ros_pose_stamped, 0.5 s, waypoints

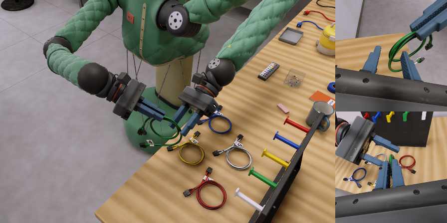R 582 611 256, -42 81 -41, 89 46 0, 6. L 555 662 220, 88 3 -48, -11 -96 -26, 42. Camera 944 985 826, -50 -47 -73, -70 71 1
right_pose: {position: {x: 0.5825, y: 0.6107, z: 0.2565}, orientation: {x: -0.437, y: -0.716, z: -0.283, w: 0.465}}
right_gripper: {position: 0.0061}
left_pose: {position: {x: 0.5549, y: 0.6615, z: 0.2204}, orientation: {x: -0.853, y: 0.114, z: -0.503, w: 0.087}}
left_gripper: {position: 0.0417}

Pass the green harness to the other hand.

right_pose: {position: {x: 0.5825, y: 0.6093, z: 0.2575}, orientation: {x: -0.436, y: -0.716, z: -0.284, w: 0.465}}
right_gripper: {position: 0.0001}
left_pose: {position: {x: 0.5594, y: 0.6608, z: 0.2193}, orientation: {x: -0.852, y: 0.113, z: -0.503, w: 0.087}}
left_gripper: {position: 0.0017}
